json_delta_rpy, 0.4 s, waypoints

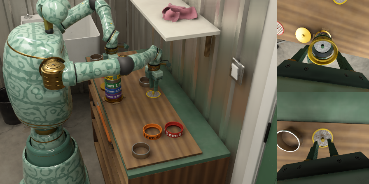R 609 -24 57, 0 -2 -100, 27 -96 2, 31. L 386 3 176, 0 0 -100, 1 -100 0, 88. Base. Camera 77 -1545 1076, 23 80 -55, 96 -28 0

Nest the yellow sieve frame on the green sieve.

{"right": {"position": {"x": -0.4, "y": 0.2, "z": -25.2}, "rotation": {"roll": 0.0, "pitch": -0.1, "yaw": 0.0}}, "left": {"position": {"x": 0.2, "y": 0.4, "z": -16.7}, "grip": 0.71}, "base": {"forward": 0.0, "left": -0.1, "turn_left": 0.0}}
